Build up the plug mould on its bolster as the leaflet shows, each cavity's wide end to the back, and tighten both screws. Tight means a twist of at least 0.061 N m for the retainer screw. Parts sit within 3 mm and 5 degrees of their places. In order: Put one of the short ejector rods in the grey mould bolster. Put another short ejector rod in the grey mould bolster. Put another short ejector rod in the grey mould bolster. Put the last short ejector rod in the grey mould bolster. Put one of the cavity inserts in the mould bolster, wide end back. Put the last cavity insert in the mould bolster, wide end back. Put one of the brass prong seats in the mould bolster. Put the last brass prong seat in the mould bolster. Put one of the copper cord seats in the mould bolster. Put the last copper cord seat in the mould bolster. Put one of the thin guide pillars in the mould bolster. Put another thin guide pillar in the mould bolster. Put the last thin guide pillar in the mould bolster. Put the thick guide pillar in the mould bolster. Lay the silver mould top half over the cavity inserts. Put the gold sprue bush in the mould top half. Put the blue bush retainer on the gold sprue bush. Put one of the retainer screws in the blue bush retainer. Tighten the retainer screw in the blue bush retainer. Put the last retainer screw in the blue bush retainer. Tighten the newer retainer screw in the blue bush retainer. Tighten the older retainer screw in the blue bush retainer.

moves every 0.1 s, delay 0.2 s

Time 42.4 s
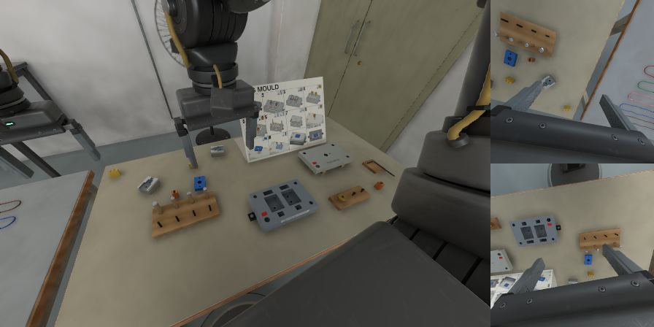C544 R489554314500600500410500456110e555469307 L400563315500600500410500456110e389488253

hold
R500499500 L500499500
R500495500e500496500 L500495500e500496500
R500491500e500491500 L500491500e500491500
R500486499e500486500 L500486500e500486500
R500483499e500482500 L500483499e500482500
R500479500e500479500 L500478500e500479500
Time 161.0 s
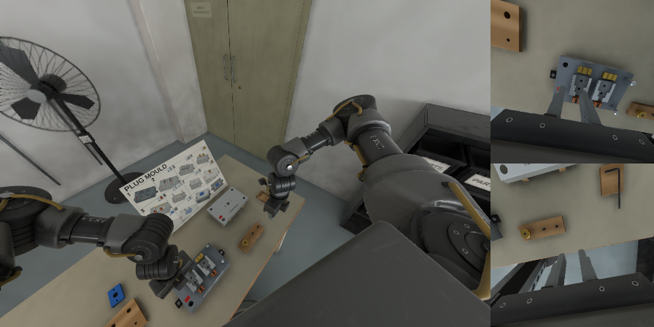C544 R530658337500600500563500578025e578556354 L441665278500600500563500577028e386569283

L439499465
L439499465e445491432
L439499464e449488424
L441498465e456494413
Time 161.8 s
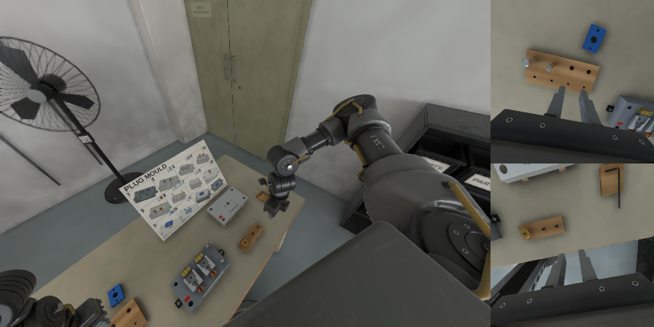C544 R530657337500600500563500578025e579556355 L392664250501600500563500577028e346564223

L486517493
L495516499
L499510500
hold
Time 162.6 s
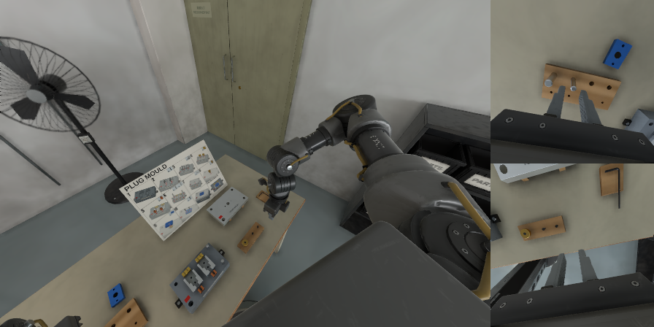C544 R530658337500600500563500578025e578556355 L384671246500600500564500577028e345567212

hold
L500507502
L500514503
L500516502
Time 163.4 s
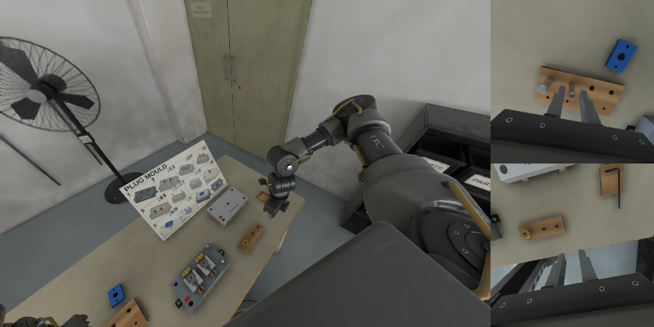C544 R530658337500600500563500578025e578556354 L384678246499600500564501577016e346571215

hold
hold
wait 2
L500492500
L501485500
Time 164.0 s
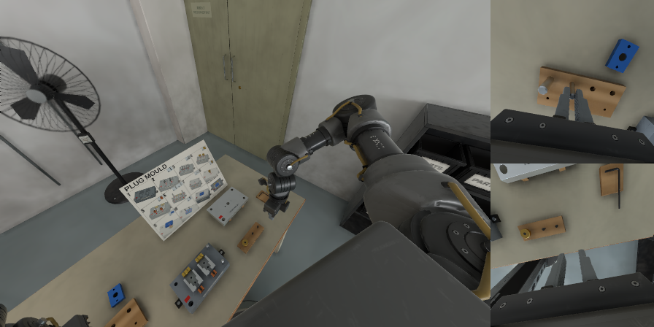C544 R530658337500600500563500578025e578556355 L383678246499600500564500577011e346571215

L503477502
L508474505
L517477513e500489523
L529485521e505495544
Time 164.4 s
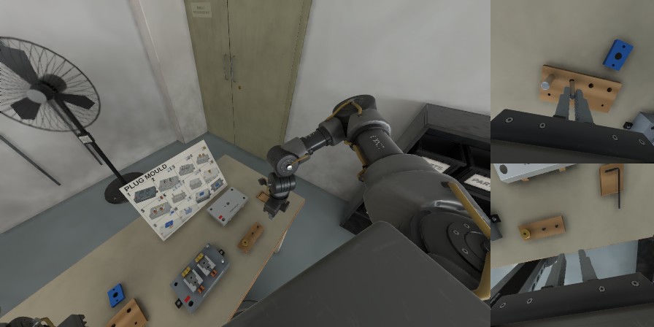C544 R530658337500600500563500578025e578556355 L384671247500600500563500577011e345566215

L540490529e513502563
L549492535e521505575
L553493537e530503580
L553493537e538500577
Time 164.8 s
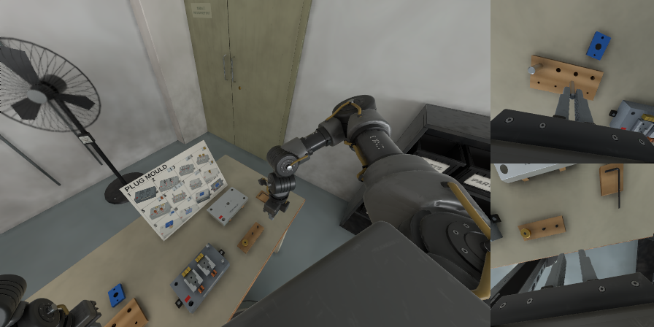C544 R530658337500600500563500578025e578556355 L398665256500600500563500577011e351566238

L553493537e543500570
L552493536500500499500e545499560
L548494533e543497550
L540496528
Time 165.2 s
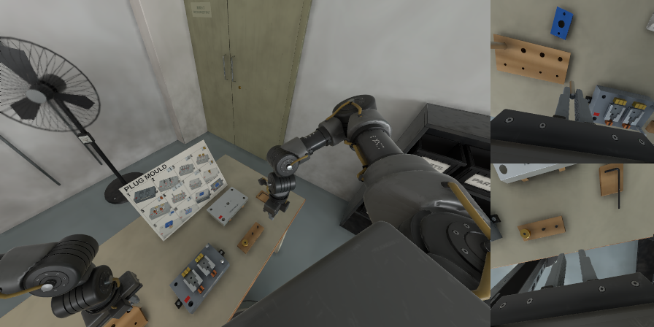C544 R530658337500600500563500578025e578556354 L420662271499600500564501577011e368566268

L529505521
L519513513
L509517506
L502515501501500500500
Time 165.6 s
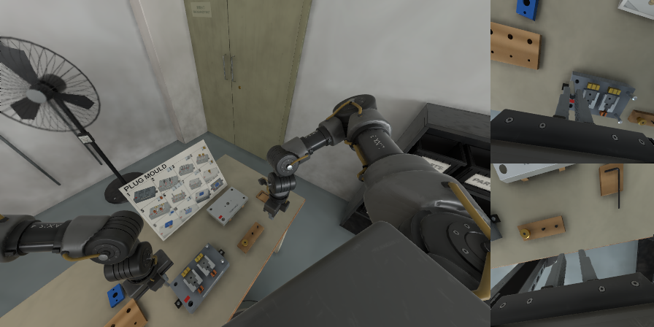C544 R530658336500600500563500578025e578556354 L435662282500600499564501577011e380568279

L499509500
hold
hold
hold
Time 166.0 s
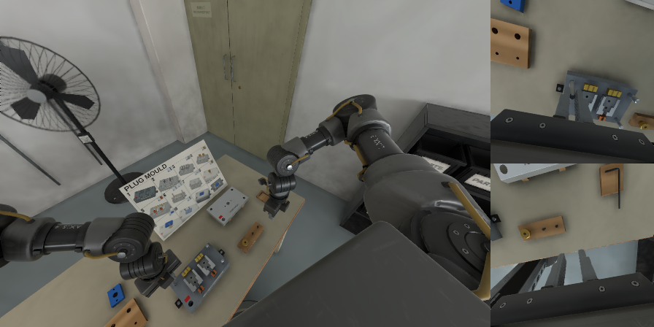C544 R530657337500600500563500578025e578556355 L436667283500600500564500577011e382572279

hold
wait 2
L500500499
L501500498
hold
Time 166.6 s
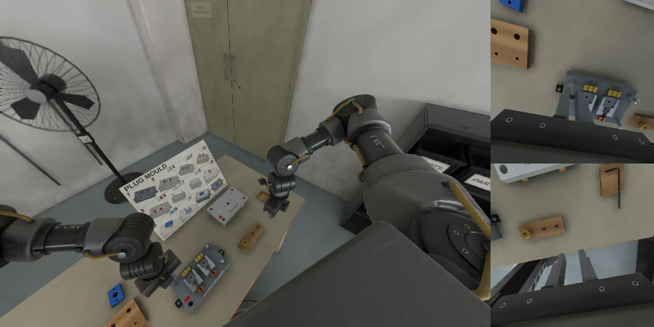C544 R530657337500600500563500578025e578556355 L436667283500600500564500577011e382572279

L500501499
L500502499
L500503499
L500505500
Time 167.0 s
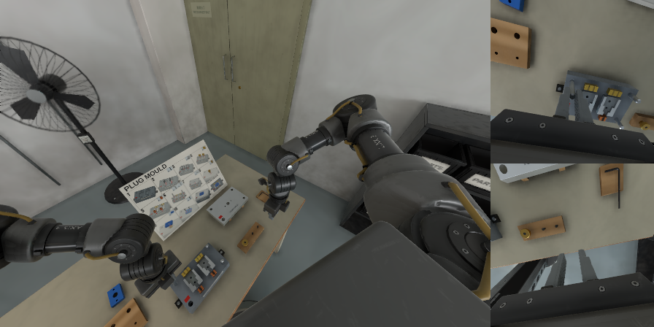C544 R530657337500600500563500578025e578556355 L436668282500600500564500577011e382572279

L500505500
L500506499
L500506499
L500505499499500500500
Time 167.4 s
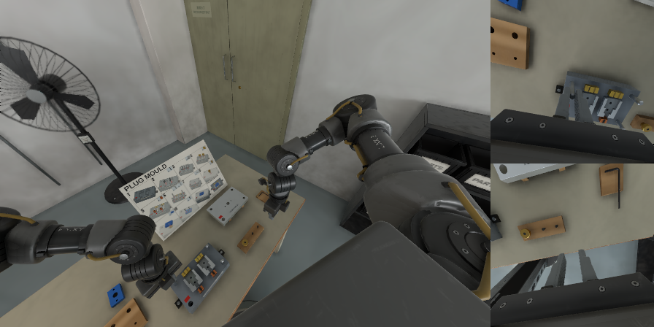C544 R530657337500600500563500578025e578556354 L436670282500600501564500577011e382574278

L500505499
L500505499
L500505499
L500505499
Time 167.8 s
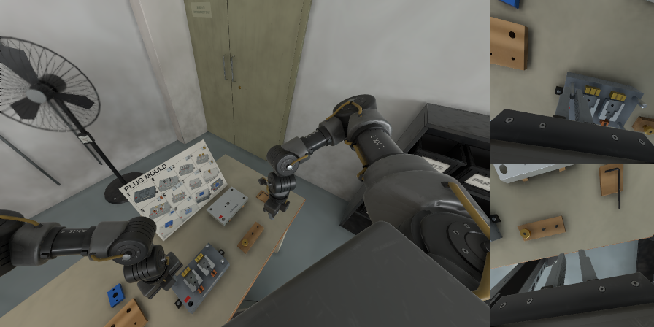C544 R530657337500600500563500578025e578556354 L436672282500600500564500577011e382576278

L500505499
L500505499
L500505499
L500505499
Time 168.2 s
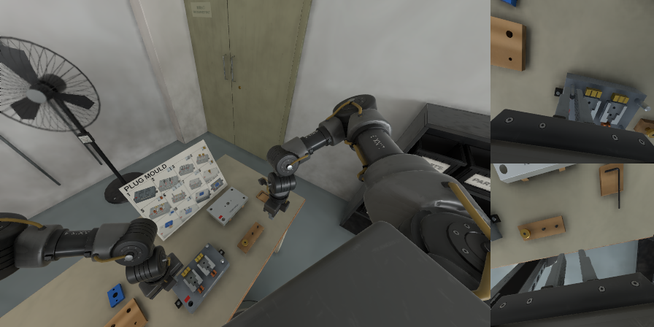C544 R530657337500600500563500578025e578556354 L436674282500600500564500577011e382578278

L500506499
hold
L500502499
hold
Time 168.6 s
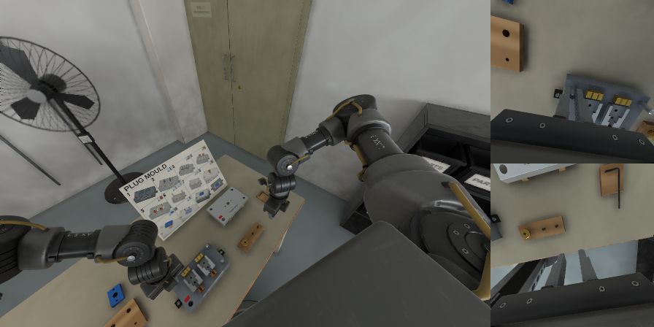C544 R530657337500600500563500578025e578556354 L436676282500600500564500577011e382579277

hold
hold
L500500499500500500510
hold
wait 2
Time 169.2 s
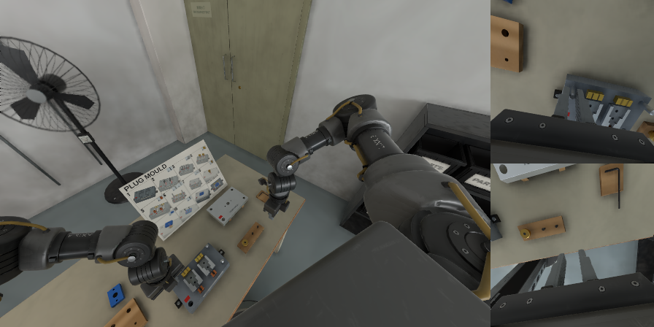C544 R530657337500600500563500578025e578556355 L436677282500600500564500577021e382579277

L500495501
L500486501
L497478498
L491475493
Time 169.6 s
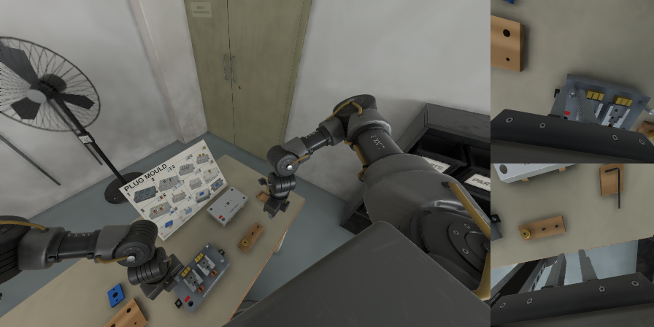C544 R530657337500600500563500578025e578556354 L436674282500600500564500577021e382578277

L480480484499500500511e481480489
L466488474
L454495465
L449498460
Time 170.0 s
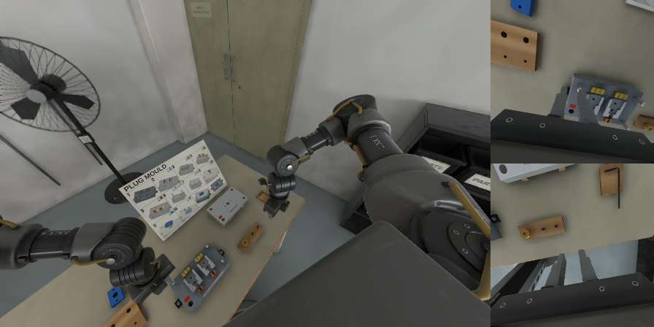C544 R530658336500600500563500578025e578556354 L428666276500600500564501577025e373570272

L447498457
L446497457e455491424
L447497458e461488418
L446498457e469487412
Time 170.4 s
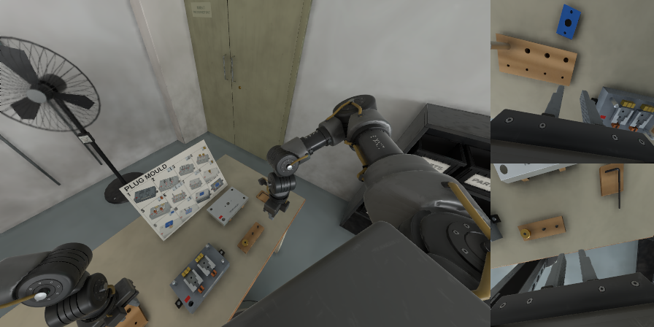C544 R530658337500600500563500578025e579556355 L407665260500600500564500577032e354568246

L447498459e479487412
L451498462e488487418
L459502468e496492433
L471510477e500498455
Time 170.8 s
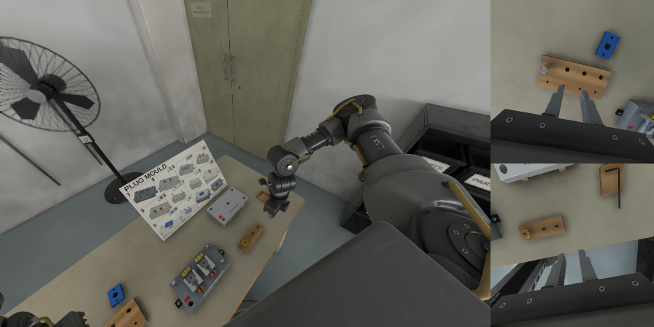C544 R530657337500600500563500578025e579556355 L385664243500600500564500577032e344562210

L482515486e501503476
L492516494e500505493
L497513499e500506501
Le500503502
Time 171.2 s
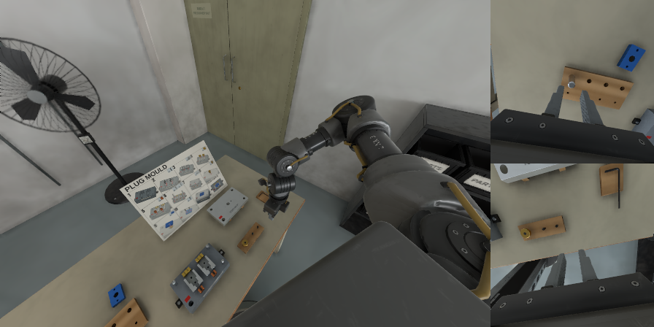C544 R530658337500600500563500578025e578556355 L376670236500600499564500577032e344563198

L500501500501500500500
hold
hold
hold
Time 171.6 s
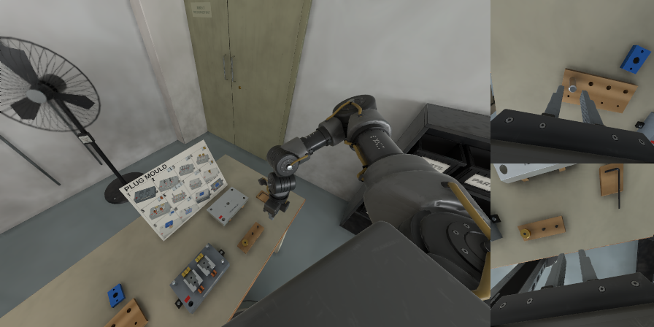C544 R530658337500600500563500578025e578556355 L376671236500600500564500577032e344564198

hold
L500507501
L500514501e501510504
Re498497501 L500516501e502512505
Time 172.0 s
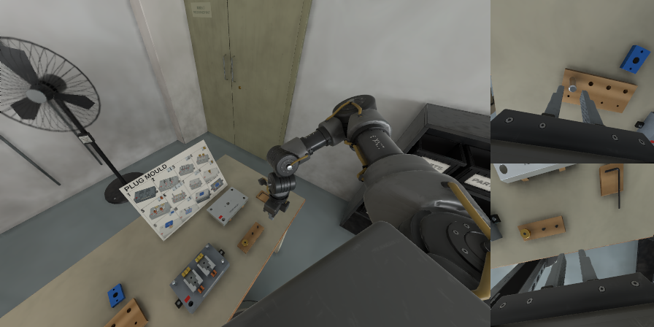C544 R530658337500600500563500578025e578556354 L376672236500600500564500577032e344564198

L500513500500500500468
L500508500
hold
hold
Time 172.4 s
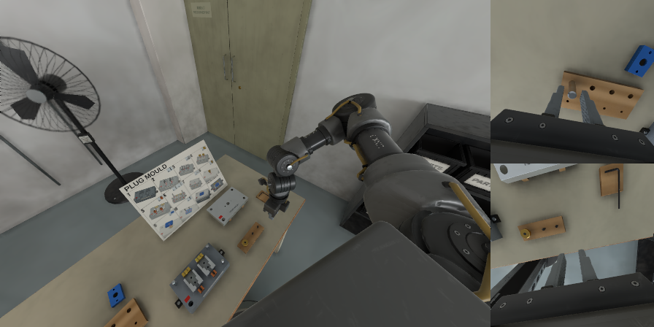C544 R530658337500600500563500578025e578555355 L376678237500600500564500577020e345568200

hold
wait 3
L500492500
L501484500
L504476502
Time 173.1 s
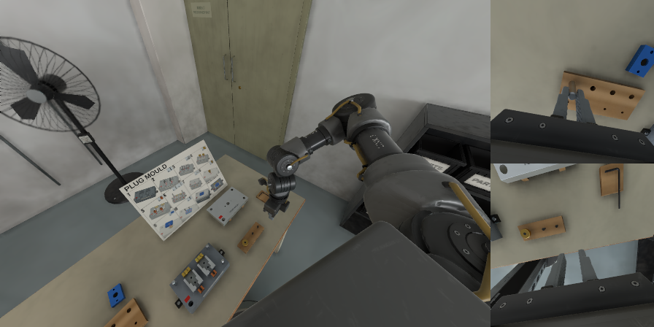C544 R530658337500600500563500578025e578555355 L376677237500600500564500577015e345568199

L510473504
L523478510
L538486517
L551493522e504511568
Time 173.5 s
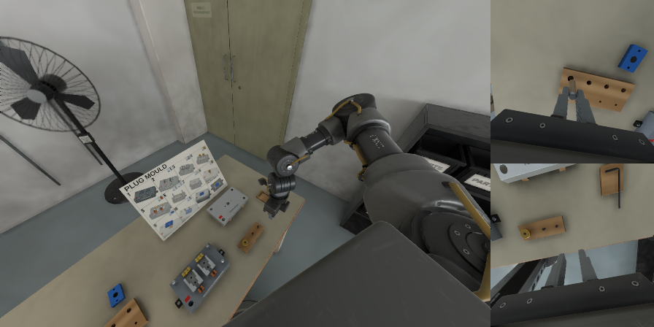C544 R530658337500600500563500578025e578555355 L378668238500600500563500577015e344564201

L558494526e511513585
L562494528e523513598
L562494527e537511601
L564494527500499500500
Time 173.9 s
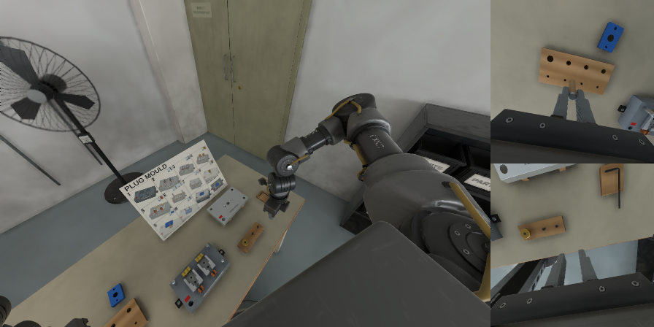C544 R530657337500600500563500578025e578555355 L400664247500600500564500577015e349569233

L563494526e562501596
L564494527e573493589
L562494526e574491572
L557494524e567493552
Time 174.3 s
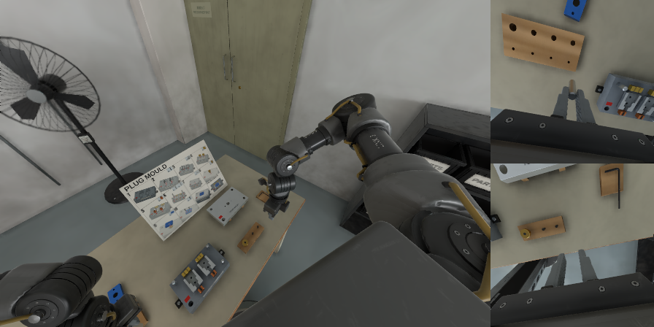C544 R530658337500600500563500578025e578555355 L426662258500600500563500577015e375570273

L551496521e556496537
L537505516e539504521
L525513510
L511517505
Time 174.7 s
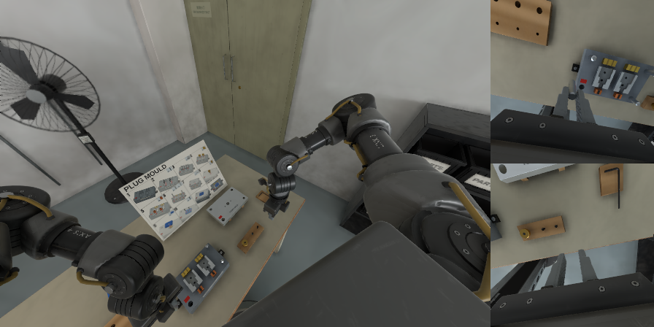C544 R530658336500600500563500578025e577555355 L448660267499600500563500578015e398569290

L504515502
L500509500
hold
hold
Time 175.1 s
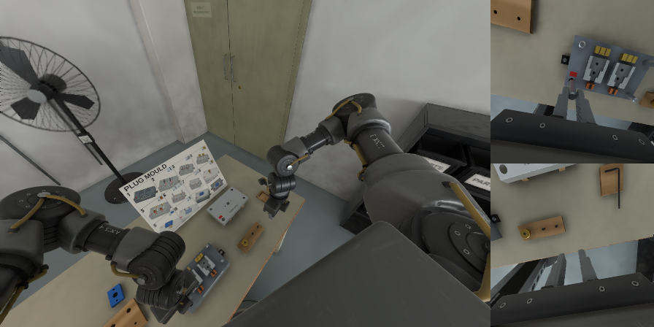C544 R530657337500600500563500578025e578555355 L453667269500600500563500578015e401575290

hold
hold
hold
hold
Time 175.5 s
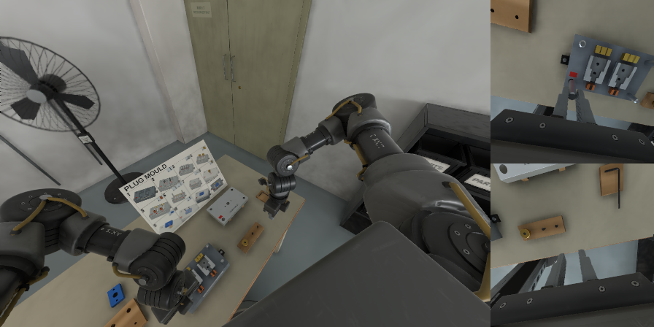C544 R530657337500600500563500578025e578555355 L453667269500600500563500578015e401575290

hold
L500501499
hold
L499501499
L499502499
L500504499
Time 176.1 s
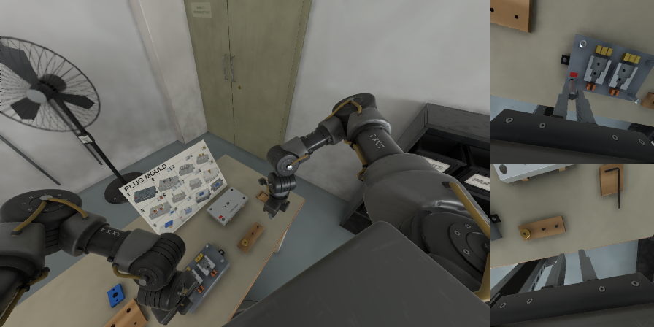C544 R530657337500600500563500578025e578555355 L453667269500600500563500578015e401575289

L500505500
L500505500
L500505500
L500505500
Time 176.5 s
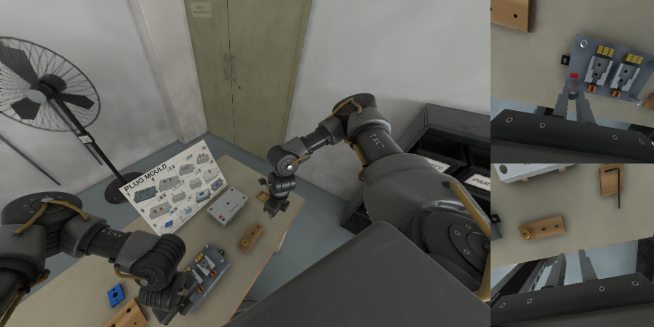C544 R530657337500600500563500578025e578555355 L453669269500600500563500578015e400577289

L500505500
L500505500
L500505500
L500505500
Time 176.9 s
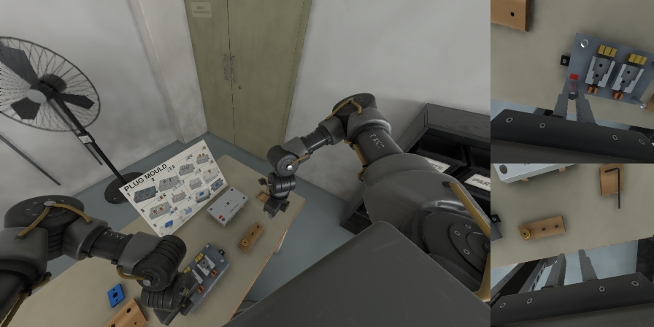C544 R530657337500600500563500578025e578555355 L453672269500600500563500578015e400579288

L500505500
L500505500
L500505500
L500505500
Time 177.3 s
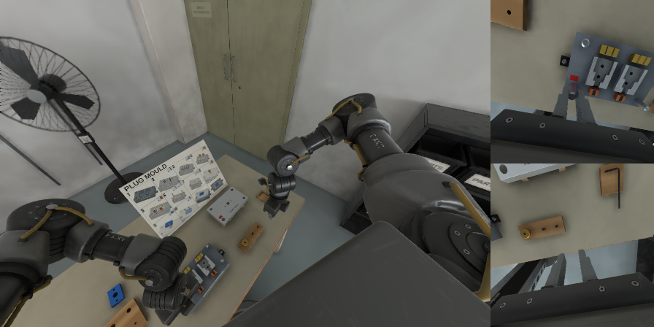C544 R530657337500600500563500578025e578555355 L453674269500600500563500578015e400581287

L500504500
L500505500
L500504500
hold
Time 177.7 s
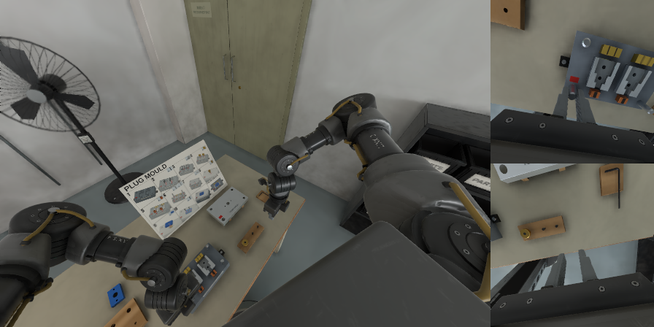C544 R530657337500600500563500578025e578555355 L453676269500600500563500578015e400583287

hold
L500501500500500500510
L500501500500500500509
hold
hold
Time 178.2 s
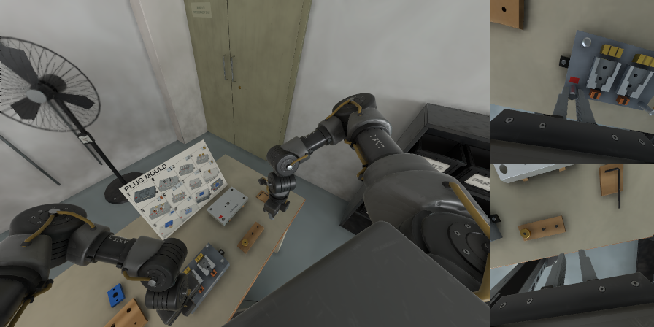C544 R530657337500600500563500578025e578555355 L453677269500600500563500578025e400583286

L500496499
L500489499
L500477500
L500463500
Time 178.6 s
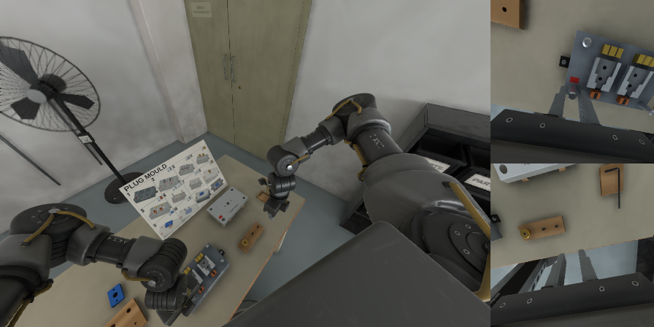C544 R530657337500600500563500578025e578555355 L453675269500600500563500578024e400582287

L500456500e509454515
L500458500e511445516
L500468500e509457510
L500478500e504472505
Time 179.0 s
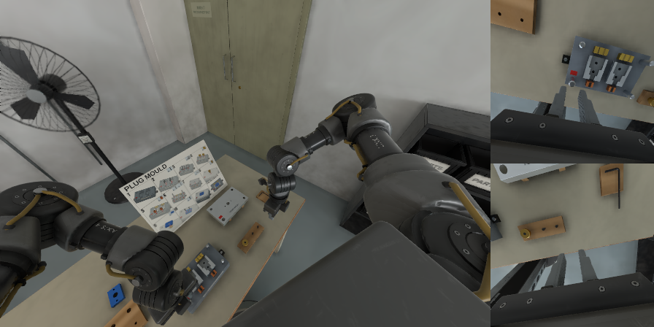C544 R530658337500600500563500578025e578555355 L453659269500600500563500578024e403565292

L500488499
L499495499
hold
hold
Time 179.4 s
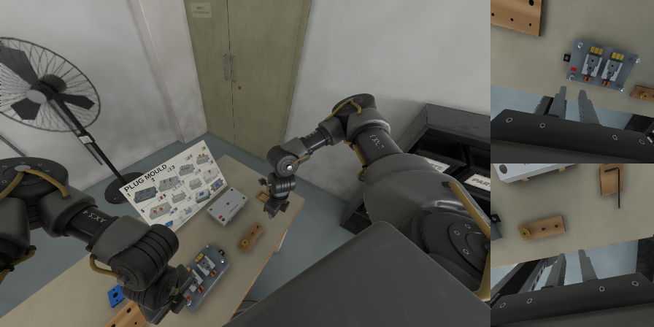C544 R530658337500600500563500578025e578555355 L453653269500600500563500578024e405557294

hold
R500502500e500503500 L500503500e499503500
R500509500e500509500 L500509500e499510500
R500517500e500517500 L500517500e500517500
R500522500e500521500 L500521500e500521500
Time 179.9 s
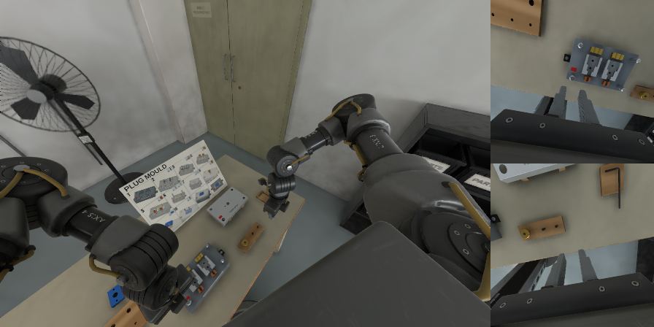C544 R530658337500600500563500578025e578555355 L453653269500600500563500578024e404558294

R500520500e500520500 L500520500e500520500
R500514500e500515500 L500514500e500515500
Le501506500
hold
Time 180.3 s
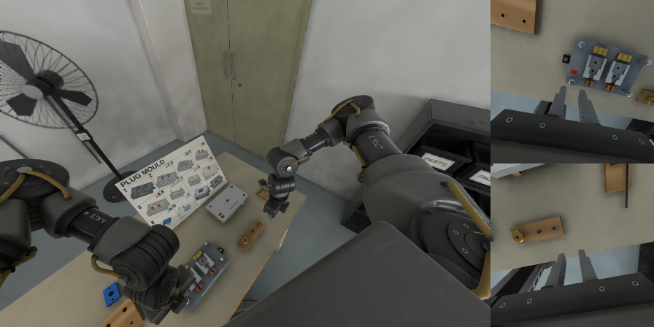C544 R530658336500600500563500578025e578556354 L453653269500600500563500578024e404558293

hold
hold
hold
R495501507500506499540 L501501509499495499540
R490502517499515499540 L502502520499488498540
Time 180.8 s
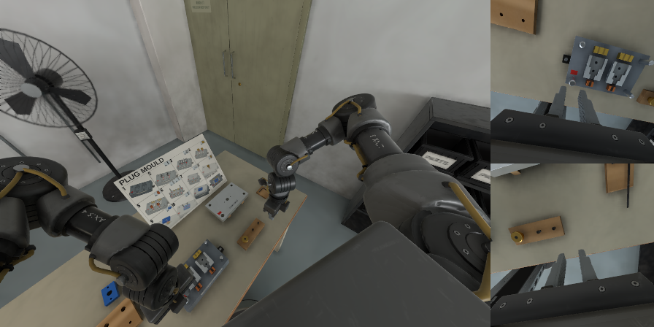C544 R530658337500600500563500578025e578555355 L453653269500600500563500578024e404557294

R481503532497527498540 L502504536498478497540
R473505544495537497540 L503506551498469496540
R468506552494544496540 L504506562498463494533
R466506555493547497530 L505507567499460493500e491505495
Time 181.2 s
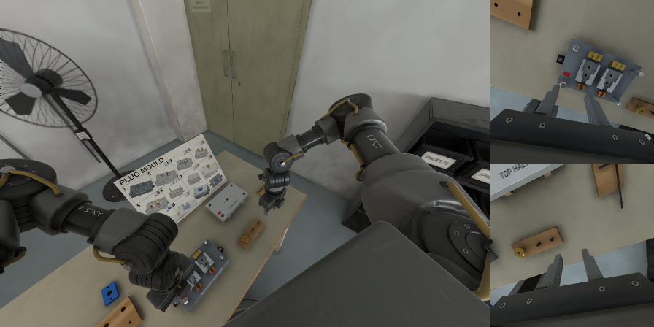C544 R524659346502600497582500558051e572556356 L454654280503600498544501590063e398558291

R466505554493546499500 L505507567500460493500e497507498
R465505554493546501500 L505506568502460494500
R466505552494545501500 L505506568503460494500
R468506550495543502500 L505506568503460494500
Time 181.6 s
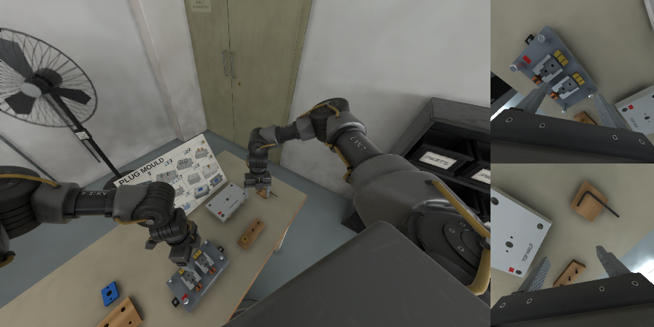C544 R511661368499599485600500495088e557561357 L456656307512599501489501599088e396561290

R474510541496534502500 L504508564503462495500
R482516530498524502500 L504511556504466496500
R490518517500513501500 L504519542504475497500
R497517507501505500500 L503525527503484499500
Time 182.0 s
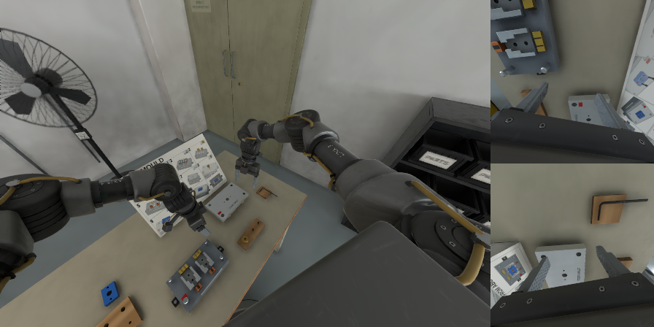C544 R499665387487597480582500443088e539571354 L458659334516598512438501578088e404568292

R499510502 L502525513502492500500
R500504500 L502519504
R500500500500500500500 L500510500e503505500
L501503500501500500500e500498500
